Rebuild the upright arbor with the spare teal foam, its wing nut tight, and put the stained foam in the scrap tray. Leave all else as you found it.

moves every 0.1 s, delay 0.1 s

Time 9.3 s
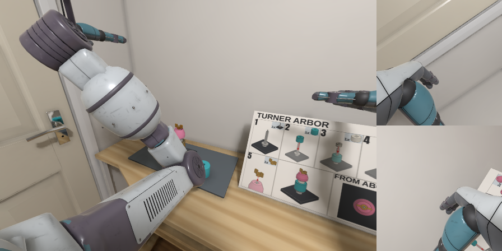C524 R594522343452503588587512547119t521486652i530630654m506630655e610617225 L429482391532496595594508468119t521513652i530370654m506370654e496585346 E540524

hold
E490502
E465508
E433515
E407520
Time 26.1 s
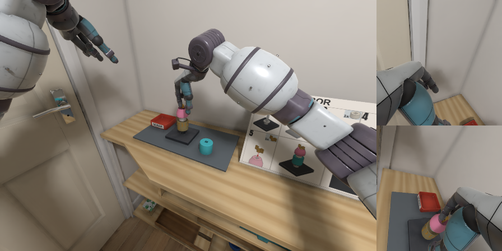C530 R498560392500600501458499591034t522521653i521597655m509554593e594555309 L429513387537579549580500440047t522488654i521396654m508446593e369559306 E509530

R516500515i499495499
R508501518
R498501519i499501500
R491501517i499503500
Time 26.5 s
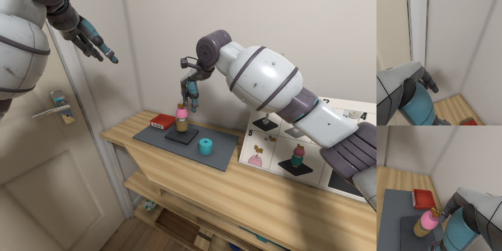C530 R502560397500600500458500591030t522521653i522589654m509554593e595554308 L429513388537579549580500440047t522488654i521396654m508446593e368559306 E509530

R485500512i498505501
R482500505i498506501
R482500497i498506501
R483500490i498505500
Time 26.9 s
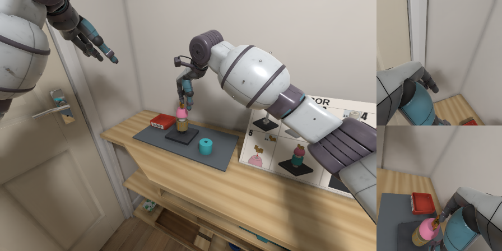C530 R497560401500600500458500591031t522522653i522593655m509554593e589552311 L429513387537579549580500440047t522488654i521396654m508446593e368559306 E509530

R489500484
R496500481
R505500481i499497499
R512500485i500495499e516501494
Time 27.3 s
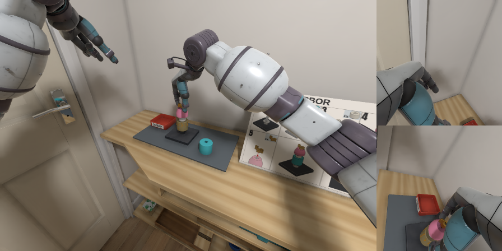C530 R493560395500600501458499591035t522522653i521600655m509554593e589554311 L429513387537579549580500440047t522488654i521396654m508446593e368559306 E509530

R516500492i500493499
R520499499i500492500
R520500507i499494500
R516501514
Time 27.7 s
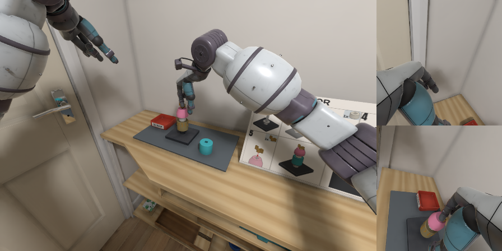C530 R499560392500600501458499591032t522521653i522593654m509554593e595555308 L429513388537579549580500440047t522488654i521396654m508446593e368559306 E509530

R508501519
R498500519i500502500
R490499516
R487499512i500502500
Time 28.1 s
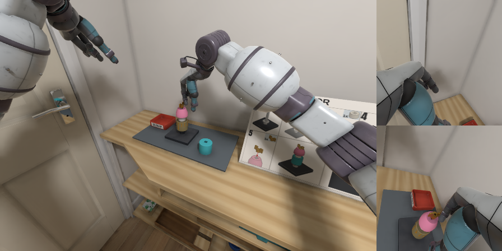C530 R502560399500600500458500591032t522521653i522592654m509554593e593554309 L429513388537579549580500440047t522488654i521396654m508446593e368559306 E509530

R491500510
R497501510
R492503508
R485503506
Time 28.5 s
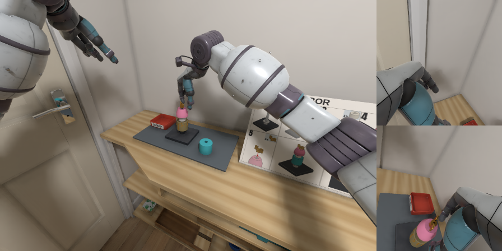C530 R498560404500600500458500591032t522521653i522594654m509554593e588553311 L429513387537579549580500440047t522488654i521396654m508446593e368559306 E509530

R486503502e492497503
hold
hold
hold
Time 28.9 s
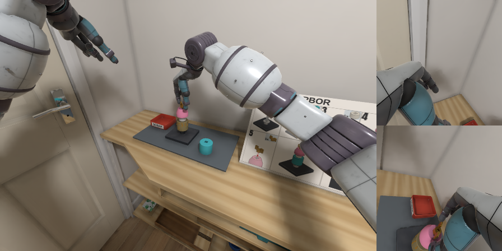C530 R494561405500600500458500591032t522521653i522594654m509554593e585551312 L429513387537579549580500440047t522488654i521396654m508446593e369559306 E509530

hold
hold
R499500500500501500500t500501500
R499500500500502500500t500505500i500496500m500500498
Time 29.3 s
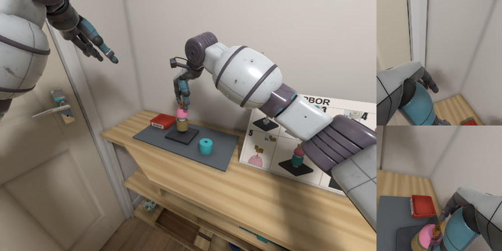C530 R494561405500600500458500591032t522521653i522594654m509554593e585552312 L429513387537579549580500440047t522488654i521396654m508446593e368559306 E509530

Rt500501500i500499500m499500500
Rt499504500i500496500
Rt500506500i501494500m500500501
Rt500509500i501491500
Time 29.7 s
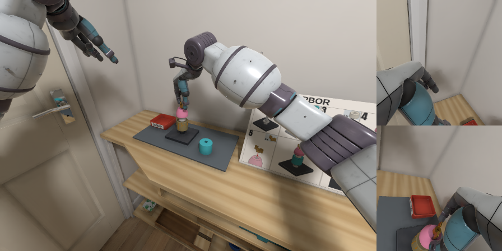C530 R494561405500600500460500592027t521525653i522591655m508554593e585552312 L429513387537579549580500440047t522488654i521396654m508446593e368559306 E509530

Rt500511500i501490500
Rt500500499i500499500
Rt500503499i500497499m500500498
Rt501506498i501493498m500499496
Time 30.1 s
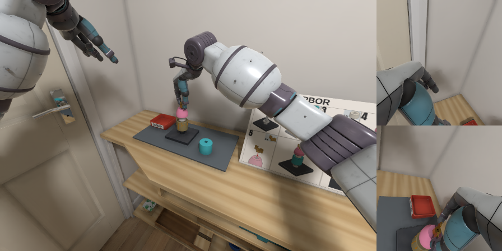C530 R494561405500600500460500592021t521529653i523587655m509554593e585551312 L429513387537579549580500440047t522488654i521396654m508446593e368559306 E509530

Rt501508498i501492498
Rt501510498i501491498m500500496
Rm500500496
Rm500500496
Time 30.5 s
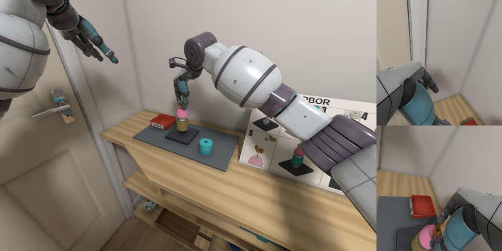C530 R494561405500600500460500592019t521530653i523586654m509554588e585552312 L429513387537579549580500440047t522488654i521396654m508446593e368559306 E509530

Rm500500496
hold
R500500500500499500500t501511498i502489498m500500496
R500500500500495500500t501513497i502487497
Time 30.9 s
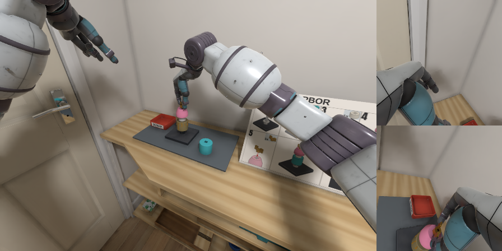C530 R494561405500600500460500591019t521530653i522586654m509554583e585552312 L429513387537579549580500440047t522488654i521396654m508446593e368559306 E509530

R500499500500491500500m500501497
R500498500500489500500t501513497
R500497500500489500500i502486497m500502498
R500497500500491500500
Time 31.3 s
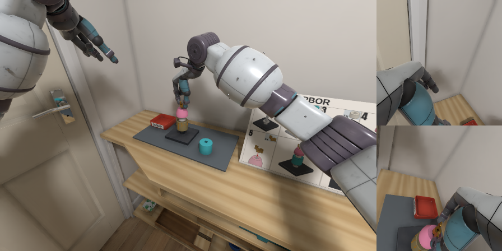C530 R494561405500600500448500585019t521530653i523585654m509555580e585552312 L429513387537579549580500440047t522488654i521396654m508446593e368559306 E509530

R500496500500494500500
R500495500
R500494500
R500494500
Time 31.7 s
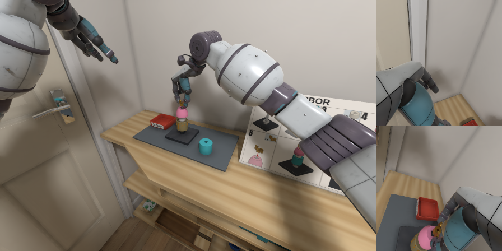C530 R494559405500600500442500581020t521530653i523585654m509556578e584551312 L429513387537579549580500440047t522488654i521396654m508446593e368559306 E509530

R500495500
R500497500
hold
hold
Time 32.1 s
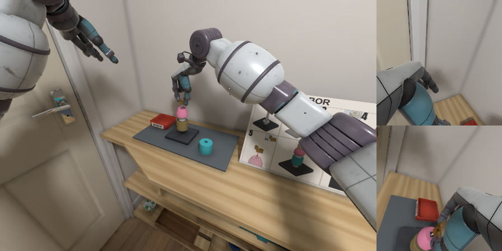C530 R494557405500600500442500581020t521530653i523585654m509556578e584550313 L429513387537579549580500440047t522488654i521396654m508446593e368559306 E509530

R502483500500499500500 L514509501500502500500e497496498
R507467499502498500500 L529518502500504500500e494491496
R521462496507497499500 L540525502500505501500e492486495
R536471492511496498500 L543527502500505500500e493483496
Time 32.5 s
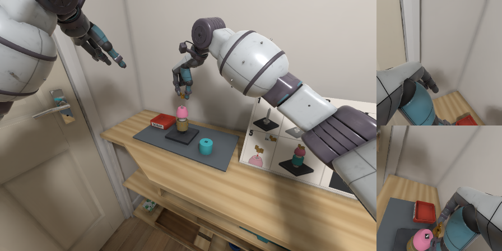C530 R496549405500600502440498580020t521530653i523585654m509556578e584547313 L437518388538579548578500437047t522488654i521396654m508446593e367558305 E509530

R546475491514496499500 L546528502499505500500e499488501
R549478492515495499500 L546529502499506500500e510500508
R550479492515494498500 L545529503499506500500e517510513
R550480491515494497500 L544529503499506500500e521514515
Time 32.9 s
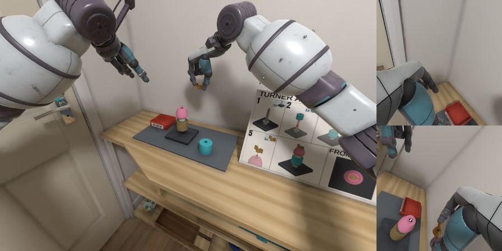C530 R515538402502597524435483574020t521530653i523585654m509556578e601547306 L456530389541580544573500432047t522488654i521396654m508446593e367554306 E509530

R550481491515494498500t502513498 L544529502499506500500e521514514
R550479491515494498500 L543529502500506500500
R550479491515495498500e540507470 L539531506500504500500
R549481491515495498500e538506469 L534534510500503500500
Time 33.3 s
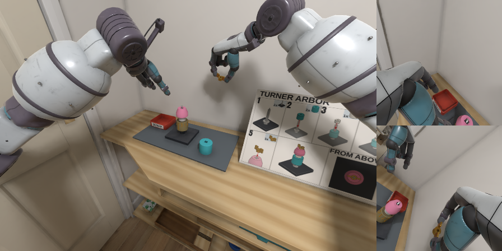C530 R536529399503589545428470563020t522530653i523585654m509556578e619550295 L475542390544580540567500426047t522488654i521396654m508446593e376560312 E509530

R543484493513495498500 L526534513
R533487495510496499500 L519529513500501500500
R518493497506498499500 L510518508
hold
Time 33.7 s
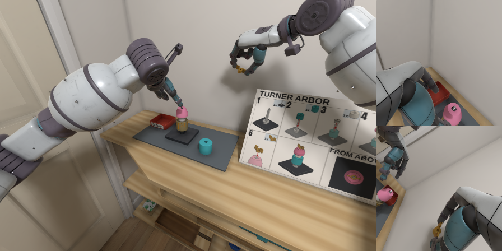C530 R553522397501580560424462552020t522530653i523585654m509556578e632553284 L485555395544581538565500424047t522488654i521396654m508446593e383567315 E509530

R499499500500500500500 L499500500
hold
L501502501
L506513508e503503501
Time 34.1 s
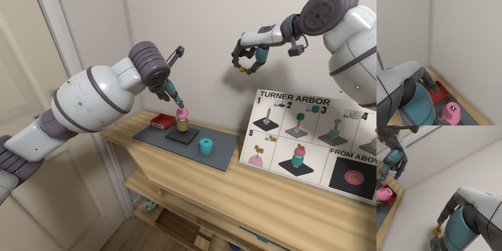C530 R553521397501579561424461552020t522530653i523585654m509556578e633553283 L485555395545581539565500424047t522488654i521396654m508446593e384567315 E509530

L510524515e507508502
L512528517e509511502
L512527516t500499500i500502500
L512523513t500495500i500506500
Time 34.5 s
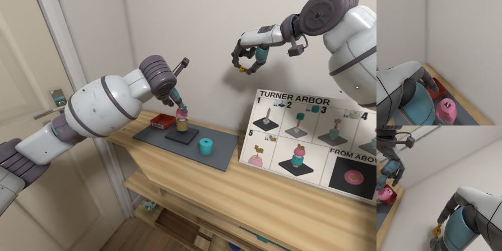C530 R553521397501579561424461552020t522530653i523585654m509556578e633553283 L490565400545581538565500424047t522488654i521396654m508446593e387570316 E509530

L510520509t500492500i500509500
L507511505t500490500i501510500
Lt500489499i501510500
Lt500490500i501505500
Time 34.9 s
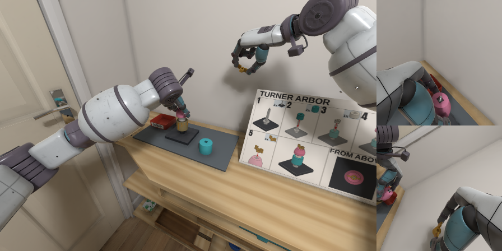C530 R553522397501579561424461552020t522530653i523585654m509556578e633553283 L493572404545581538565500424034t521480654i522406655m508446593e390574317 E509530

Lt500500499i500502500
L499500500t501495499i501507499m500500497
Lt501489498i501513498m500501496
Lt501487498i501513498m500501496
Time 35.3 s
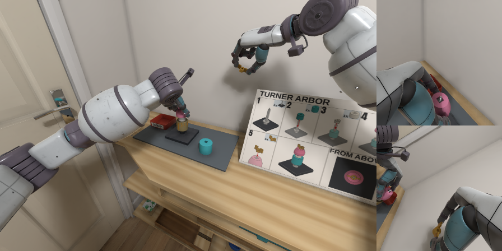C530 R553521397501579561424461552020t522530653i523585654m509556578e633553283 L493572404545581539565500424032t522479653i522408655m509446591e390575317 E509530

Lt501485498i502514498m500500496
L500493500m500500496
L500481500m500500496e503489505
L500470500t501485498m500500496e504483507
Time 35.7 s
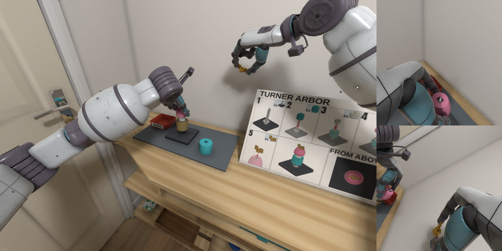C530 R553521397501579561424461552020t522530653i523585654m509556578e633553283 L493570404545581539565500424031t522479653i522409655m509446586e390574317 E509530

L500464500e505481508
L498464500m500500496e505481507
L496466500e504483506
R500500500 L487476501e495488500
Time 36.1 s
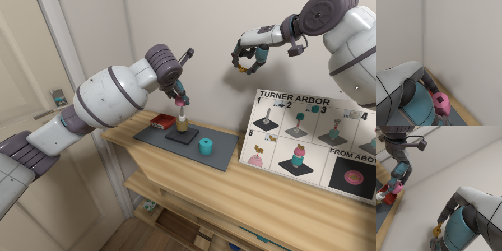C530 R553521397501579561424461552020t522530653i523585654m509556578e633553283 L493555404545581539565500424031t522479653i522409655m509446581e392567320 E509530

L474491503m500498498e483496492
L464508504e472504484
L460523504e467511478
L462535504e467516475
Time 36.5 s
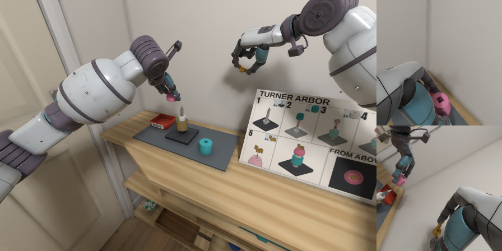C530 R553521397501579561424461552020t522530653i523585654m509556578e633553283 L481553405544581539565500424032t522479653i522409655m509445579e386564317 E509530

L466542504e469518474
L469545503e471517474
L470544503e473515474
L472544503e477514475
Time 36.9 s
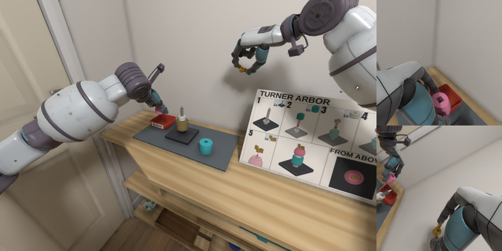C530 R553521397501579561424461552020t522530653i523585654m509556578e633553283 L467571407545581538565500424032t522479653i522409655m509444579e373571306 E509530

L476543502e481513478
L483541501e486512482
L490537501e491511486
L494531501e495510490
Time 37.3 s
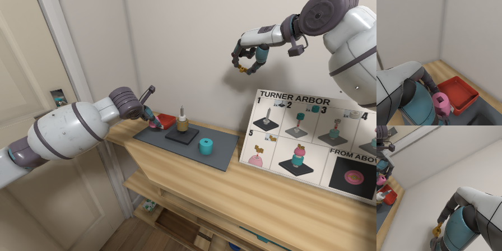C530 R553521397501579561424461552020t522530653i523585654m509556578e633553283 L458589408545581538565500424032t522479653i522409655m509444579e364577297 E509530

L498528500e498510493
L499521500t501492499i501507499e499508496
L500511500t501500500i500501500e500504498
L500504500t500501500i500499500e500501499
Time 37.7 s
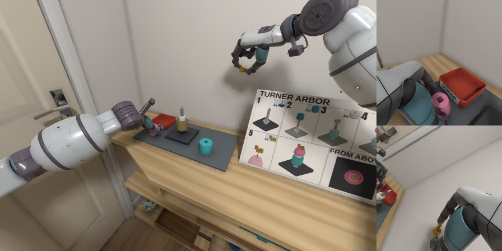C530 R553521397501579561424461552020t522530653i523585654m509556578e633553283 L457599408545581538565500424033t522479653i522408655m509444579e363581294 E509530

hold
Lt500501500i500499500
Li500499500
Lt500505500i500495500m500500501
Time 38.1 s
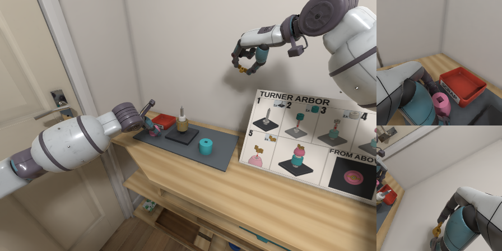C530 R553522397501579561424461552020t522530653i523585654m509556578e633553283 L457600408545581539565500424036t522481653i522406655m509444579e363581293 E509530

L498496498t500508500i500491500m500501506
L492486493i499491500m500500507
L489474488t499503500m500500507
L493465485m500500507
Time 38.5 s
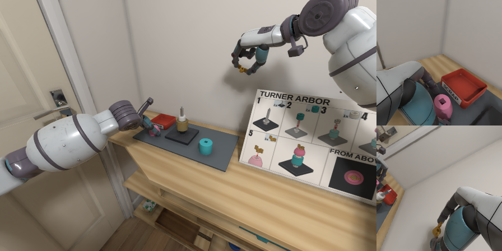C530 R553522397501579561424461552020t522530653i523585654m509556578e633553283 L455596406545581539565500424047t522488653i522397655m509445585e362580292 E509530

L505462484t500495500i500503500m500501507e498485505
L521464487t500494500i500506500e510489516
L534467490i500509500e521495524
L541469492t500496500i500505500e529496529
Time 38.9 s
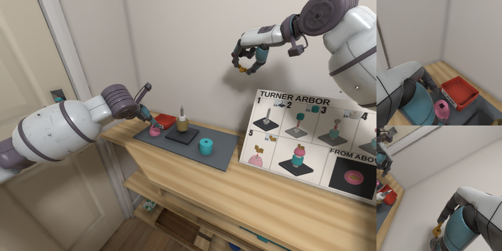C530 R553521397501579561424461552020t522530653i523585654m509556578e633553283 L459581400545580539565500424040t521484653i521401655m509446593e361575294 E509530

L541469492t500496500i500504500e531494530
L541470491t500496500e533492530
L540471491t500501500i500501500e533491528
L535474493t500497500i500506500m500500499e532491525
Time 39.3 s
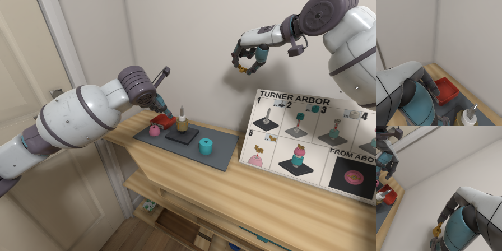C530 R553521397501579561424461552020t522530653i523585654m509556578e633553283 L477568396545581539565500424034t521480653i521405655m509446593e373573306 E509530

L527480494t500499500i500501500m500499500e525492519
L515490497t500498500
Lt500499500m500500501
L499500500
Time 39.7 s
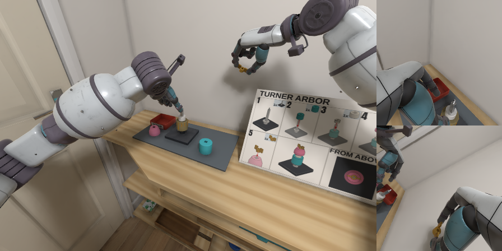C530 R553521397501579561424461552020t522530653i523585654m509556578e633553283 L486561394544581539565500424032t521479653i522407655m509445593e383570314 E509530

hold
hold
L505513509
L510525517
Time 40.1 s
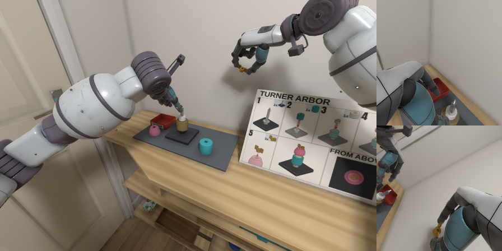C530 R553521397501579561424461552020t522530653i523585654m509556578e633553283 L486561395545581539565500424032t521478653i522407655m509446593e383570314 E509530

L512531519
L512527516t500498500i500503500e509510502
L511523512t500495500i501506500e508508502
L510519509t500492500i501509500e508507502
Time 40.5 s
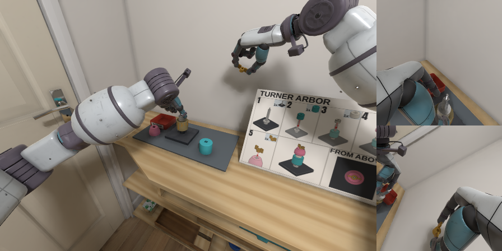C530 R553521397501579561424461552020t522530653i523585654m509556578e633553283 L491573402545581538565500424030t521477653i522408655m509446593e387575315 E509530

L506512505t500490500i501510500
Lt500489500i500506500
L500500500t500491500i501506500
Lt500499499i500504499m500500499
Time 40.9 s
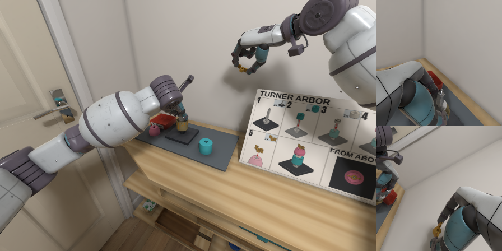C530 R553521397501579561424461552020t522530653i523585654m509556578e633553283 L493577404545581538565500424016t521468654i523417655m509446593e389577315 E509530

Lt501495498i502510498m500500497
Lt501489497i502515496m500501496
Rt502514497i501487497 L500498500t501487497m500500496
L500486500t502484496i502514496m500500496
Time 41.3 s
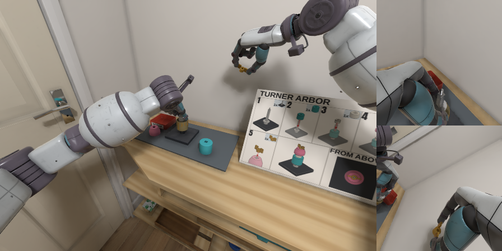C530 R553521397501579561424461552020t522530653i523585654m509556578e633553283 L493577404545581539565500424015t521468653i523420655m509446590e389577315 E509530

L500474500m500500496
L500465500m500500496
L500463499t501486497m500500496e506480509
L500461500e506477509
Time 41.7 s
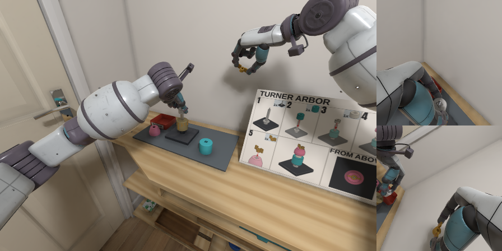C530 R553521397501579561424461552020t522530653i523585654m509556578e633553283 L493566404545581539565500424015t521468653i523419655m509446585e391573317 E509530

L499462499m500500496e506479508
L494469495e499485503
L487480489
L477499482t502485497m500499498
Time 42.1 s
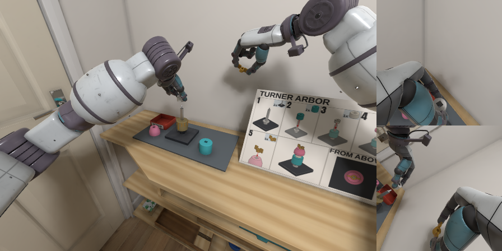C530 R553522397501579561424461552020t522530653i523585654m509556578e633553283 L491552402545581539565500424015t521468653i523419655m509446580e392565320 E509530

L470516476
L470533478e464517474
L476545482e468519473
L481551485e471520472
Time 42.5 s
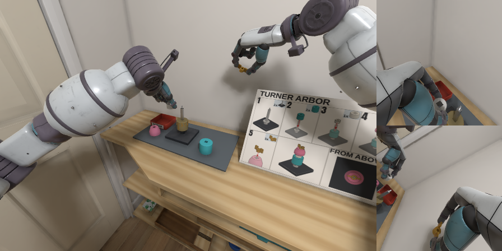C530 R553521397501579561424461552020t522530653i523585654m509556578e633553283 L480560394545580539566500424015t521468653i523419655m509445579e380569313 E509530

L483551486e473520472
L485550487e477518474
L487548490e481516477
L491541494e487513482
